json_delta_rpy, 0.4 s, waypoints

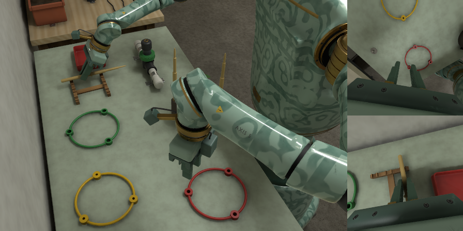R 699 -275 37, 56 11 -82, 20 -98 0, 11. L 434 307 204, 0 0 -100, -65 -76 1, 28. Base. Camera 546 719 793, -12 -69 -71, -98 18 0

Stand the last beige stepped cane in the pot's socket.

{"right": {"position": {"x": -101.3, "y": 42.4, "z": 67.4}, "rotation": {"roll": -4.8, "pitch": 22.4, "yaw": -16.4}, "grip": 0.00}, "left": {"position": {"x": -0.3, "y": 0.1, "z": 0.2}}, "base": {"forward": 0.2, "left": -0.1, "turn_left": 0.0}}
